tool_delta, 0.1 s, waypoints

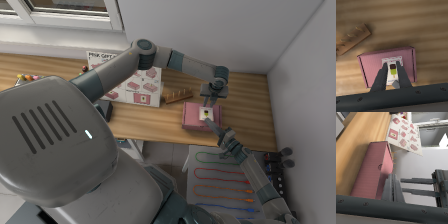R 215 957 401, -57 20 80, 3 -97 26, 0. L 220 926 484, -1 100 0, 99 1 -11, 26. Base. Camera 1056, 0 90 43, 100 0 0

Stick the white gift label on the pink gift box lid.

R498490502500500500499 L502498548500500500500 B500500500
